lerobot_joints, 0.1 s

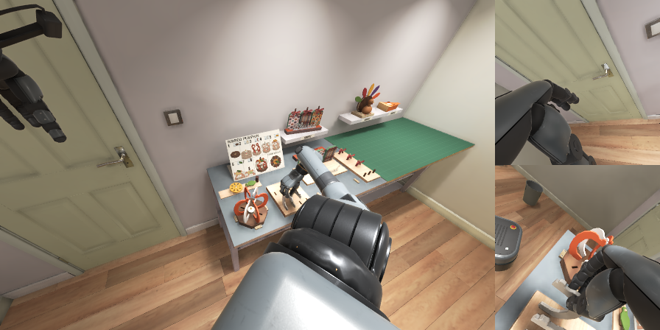R joints -16 47 36 68 82 -96 -103, 250 -639 144, 0 -1 -100, 52 85 -1, 5, tips 17 35 124, 24 58 125, 6 57 125, -13 41 67. L joints 114 35 -68 65 -100 90 -125, 588 -79 661, 0 0 -100, -100 0 0, 96, tips 17 13 122, 29 -106 123, 6 -107 125, -18 -107 121. Torso joints 830. Camera 100 -69 814, 44 -62 -65, -81 -59 0
{"right_j1.pos": -15.8, "right_j2.pos": 46.8, "right_j3.pos": 36.3, "right_j4.pos": 68.0, "right_j5.pos": 82.4, "right_j6.pos": -95.7, "right_j7.pos": -103.0, "right_grip.pos": 6, "right_thumb_x.pos": 17.0, "right_thumb_y.pos": 35.3, "right_thumb_z.pos": 123.7, "right_index_x.pos": 24.4, "right_index_y.pos": 57.6, "right_index_z.pos": 125.1, "right_middle_x.pos": 5.6, "right_middle_y.pos": 56.7, "right_middle_z.pos": 124.9, "right_ring_x.pos": -13.1, "right_ring_y.pos": 40.6, "right_ring_z.pos": 67.1, "left_j1.pos": 113.6, "left_j2.pos": 34.6, "left_j3.pos": -67.9, "left_j4.pos": 65.3, "left_j5.pos": -100.4, "left_j6.pos": 90.1, "left_j7.pos": -125.1, "left_grip.pos": 100, "left_thumb_x.pos": 16.9, "left_thumb_y.pos": 12.6, "left_thumb_z.pos": 122.0, "left_index_x.pos": 29.1, "left_index_y.pos": -106.0, "left_index_z.pos": 123.5, "left_middle_x.pos": 5.6, "left_middle_y.pos": -106.9, "left_middle_z.pos": 124.6, "left_ring_x.pos": -18.0, "left_ring_y.pos": -107.0, "left_ring_z.pos": 121.0, "t1.pos": 830.0}

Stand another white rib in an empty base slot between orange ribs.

{"right_j1.pos": -15.7, "right_j2.pos": 46.9, "right_j3.pos": 36.3, "right_j4.pos": 67.9, "right_j5.pos": 82.4, "right_j6.pos": -95.7, "right_j7.pos": -103.0, "right_grip.pos": 0, "right_thumb_x.pos": 17.0, "right_thumb_y.pos": 40.3, "right_thumb_z.pos": 123.7, "right_index_x.pos": 23.4, "right_index_y.pos": 51.6, "right_index_z.pos": 125.1, "right_middle_x.pos": 5.6, "right_middle_y.pos": 50.7, "right_middle_z.pos": 124.9, "right_ring_x.pos": -13.2, "right_ring_y.pos": 40.6, "right_ring_z.pos": 67.3, "left_j1.pos": 113.6, "left_j2.pos": 34.5, "left_j3.pos": -68.0, "left_j4.pos": 65.2, "left_j5.pos": -100.4, "left_j6.pos": 90.0, "left_j7.pos": -125.2, "left_grip.pos": 100, "left_thumb_x.pos": 16.8, "left_thumb_y.pos": 12.6, "left_thumb_z.pos": 122.0, "left_index_x.pos": 29.1, "left_index_y.pos": -106.0, "left_index_z.pos": 123.5, "left_middle_x.pos": 5.6, "left_middle_y.pos": -106.9, "left_middle_z.pos": 124.6, "left_ring_x.pos": -18.0, "left_ring_y.pos": -107.0, "left_ring_z.pos": 121.0, "t1.pos": 830.0}
